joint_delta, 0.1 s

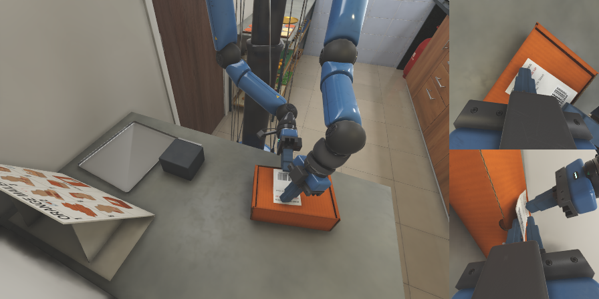R joints -48 5 69 -85 -52 10, 535 28 99, 97 -10 -24, 23 -2 97, 13. L joints -12 31 57 22 -76 -61, 632 12 97, 14 -40 -90, -94 -33 0, 0. Torso joints 810. Base. Camera 935 -138 610, -68 -4 -73, -5 100 -2

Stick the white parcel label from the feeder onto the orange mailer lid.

R497500501502497499500 L500504480501511496500 B500500500
